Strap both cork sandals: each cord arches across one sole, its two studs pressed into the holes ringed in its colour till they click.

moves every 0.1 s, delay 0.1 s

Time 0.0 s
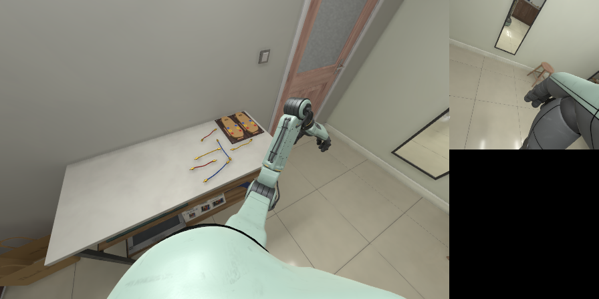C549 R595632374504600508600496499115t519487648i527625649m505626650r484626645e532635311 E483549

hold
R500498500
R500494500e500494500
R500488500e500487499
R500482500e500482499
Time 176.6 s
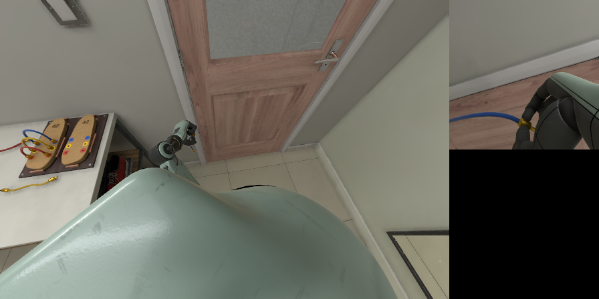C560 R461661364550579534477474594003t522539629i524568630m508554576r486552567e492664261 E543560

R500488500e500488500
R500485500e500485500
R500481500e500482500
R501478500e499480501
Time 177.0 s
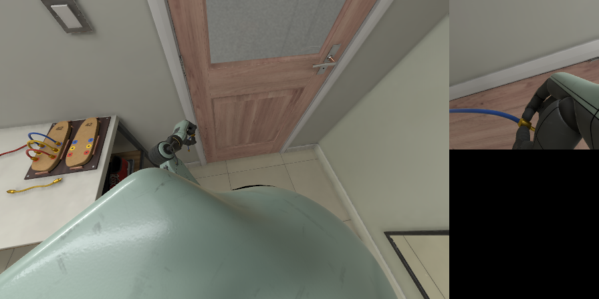C560 R461661364550579534477474594003t522539629i524568630m508554576r486552567e492665261 E543560

R501475500e498479502
R500476500e498479502
R499477500e499479501
R500479500e500479500
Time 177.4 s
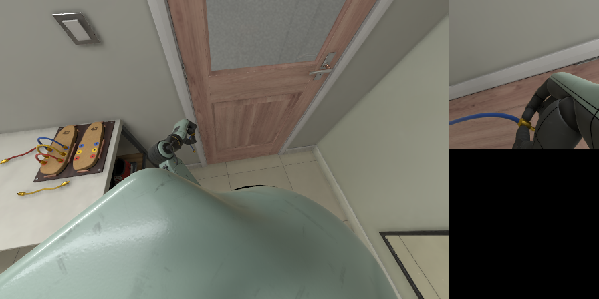C560 R461660364550579534477474594003t522539629i524568630m508554576r486552567e492665262 E543560

R500480500e500479500
R500480500e500480500
R500480500e500480500
R500480500e500480500
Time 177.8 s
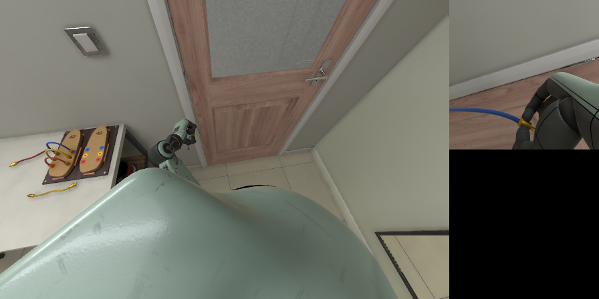C560 R461660364550579534477474594003t522539629i524568630m508554576r486552567e492665262 E543560

R500480500e500480500
R500479500e500480500
R500480500e500480500
R500481500e500480500
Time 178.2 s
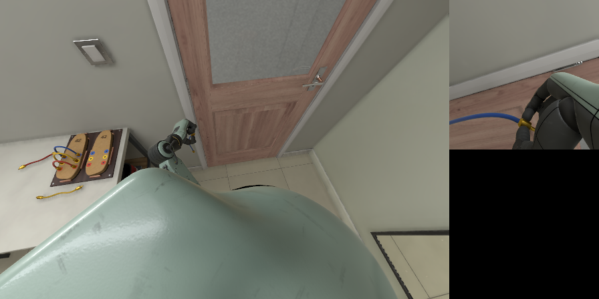C560 R461660364550579534477474594003t522539629i524568630m508554576r486552567e492665262 E543560

R500480500e500480500
R500479500e500480500
R500479500e500480500
R500480500e500480500
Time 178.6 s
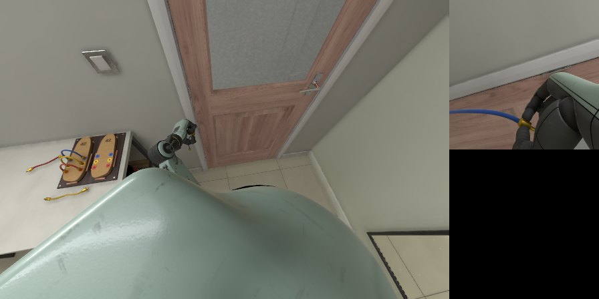C560 R461660365550579534477474594003t522539629i524568630m508554576r486552567e492665262 E543560

R500479500e500480500
R500480500e500480499
R500481499e500480499
R500481499e500480499
